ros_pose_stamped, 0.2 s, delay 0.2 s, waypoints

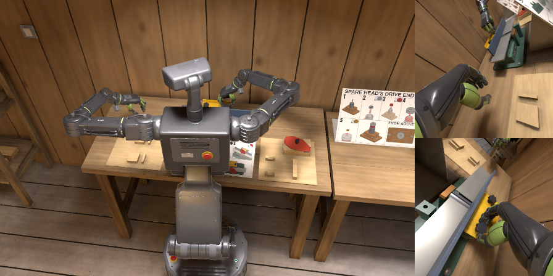R 490 -122 142, -1 -6 -100, 9 99 -6, 25, tips 16 26 124, 24 66 125, 6 67 125, -10 41 57, -21 40 52. L 402 352 168, 13 -23 -97, -48 84 -26, 24, tips 15 -27 124, 21 -66 126, 5 -66 125, -13 -67 121, -27 -68 110. Base. Camera -1079 -141 1501, 69 6 -72, 5 -100 -3
right_pose: {position: {x: 0.4899, y: -0.1221, z: 0.1419}, orientation: {x: -0.043, y: -0.999, z: 0.030, w: 0.002}}
right_gripper: {position: 0.0247}
right_thumb: {thumb_x: 0.0157, thumb_y: 0.0263, thumb_z: 0.1242}
right_index: {index_x: 0.0245, index_y: 0.0656, index_z: 0.1253}
right_middle: {middle_x: 0.0060, middle_y: 0.0665, middle_z: 0.1252}
right_ring: {ring_x: -0.0095, ring_y: 0.0406, ring_z: 0.0572}
right_little: {little_x: -0.0211, little_y: 0.0398, little_z: 0.0521}
left_pose: {position: {x: 0.4015, y: 0.3516, z: 0.1678}, orientation: {x: -0.255, y: 0.958, z: -0.127, w: 0.033}}
left_gripper: {position: 0.0239}
left_thumb: {thumb_x: 0.0152, thumb_y: -0.0271, thumb_z: 0.1238}
left_index: {index_x: 0.0209, index_y: -0.0662, index_z: 0.1257}
left_middle: {middle_x: 0.0045, middle_y: -0.0658, middle_z: 0.1248}
left_ring: {ring_x: -0.0127, ring_y: -0.0667, ring_z: 0.1213}
left_little: {little_x: -0.0273, little_y: -0.0684, little_z: 0.1095}
base: {forward: 0.0000, left: 0.0000, turn_left: 0.000}

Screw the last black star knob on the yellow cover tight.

right_pose: {position: {x: 0.4906, y: -0.1224, z: 0.1432}, orientation: {x: -0.445, y: -0.895, z: 0.026, w: 0.013}}
right_gripper: {position: 0.0098}
right_thumb: {thumb_x: 0.0173, thumb_y: 0.0430, thumb_z: 0.1198}
right_index: {index_x: 0.0227, index_y: 0.0561, index_z: 0.1226}
right_middle: {middle_x: 0.0057, middle_y: 0.0561, middle_z: 0.1214}
right_ring: {ring_x: -0.0103, ring_y: 0.0424, ring_z: 0.0560}
right_little: {little_x: -0.0211, little_y: 0.0408, little_z: 0.0512}
left_pose: {position: {x: 0.4016, y: 0.3521, z: 0.1678}, orientation: {x: -0.255, y: 0.958, z: -0.127, w: 0.033}}
left_gripper: {position: 0.0250}
left_thumb: {thumb_x: 0.0152, thumb_y: -0.0272, thumb_z: 0.1238}
left_middle: {middle_x: 0.0045, middle_y: -0.0659, middle_z: 0.1248}
left_ring: {ring_x: -0.0128, ring_y: -0.0663, ring_z: 0.1212}
left_little: {little_x: -0.0274, little_y: -0.0685, little_z: 0.1095}
base: {forward: -0.0001, left: -0.0001, turn_left: 0.000}
